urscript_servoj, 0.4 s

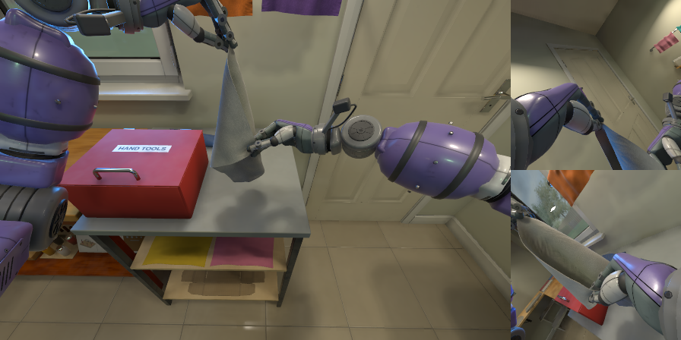R joints 96 48 -80 100 128 -23 33, 528 9 1090, -28 92 -26, 96 26 -11, 0, tips 14 39 125, 20 50 125, 5 48 126, -12 47 122. L joints 87 29 -20 100 81 -64 -10, 568 51 1281, 38 -60 -70, -38 59 -71, 0, tips 14 -43 124, 22 -51 126, 2 -47 125, -13 -47 122. Torso joints 451. Base. Head 0 42. Camera 162 0 1343, 74 0 -67, 0 -100 0
servoj([1.6773, 0.8461, -1.3996, 1.7443, 2.2305, -0.3993, 0.5752]) # right
rq_move(255) # right
set_thumb([0.014, 0.039, 0.125]) # right
set_index([0.020, 0.050, 0.125]) # right
set_middle([0.005, 0.048, 0.126]) # right
set_ring([-0.012, 0.047, 0.122]) # right
servoj([1.5184, 0.5061, -0.3520, 1.7465, 1.4134, -1.1209, -0.1747]) # left
rq_move(255) # left
set_thumb([0.014, -0.043, 0.124]) # left
set_index([0.022, -0.051, 0.126]) # left
set_middle([0.002, -0.047, 0.125]) # left
set_ring([-0.013, -0.047, 0.122]) # left
set_torso([0.451])
set_base([0.000, 0.000, 0.0000])
set_head([0.0008, 0.7327])

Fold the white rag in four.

servoj([1.7822, 0.8817, -1.4496, 1.7452, 2.1292, -0.4260, 0.6089]) # right
set_thumb([0.017, 0.061, 0.117]) # right
set_index([0.019, 0.038, 0.121]) # right
set_middle([0.005, 0.042, 0.123]) # right
set_ring([-0.012, 0.048, 0.122]) # right
servoj([1.4914, 0.5191, -0.3658, 1.7825, 1.3164, -1.0855, -0.1067]) # left
set_thumb([0.019, -0.074, 0.108]) # left
set_index([0.019, -0.031, 0.116]) # left
set_middle([0.005, -0.038, 0.120]) # left
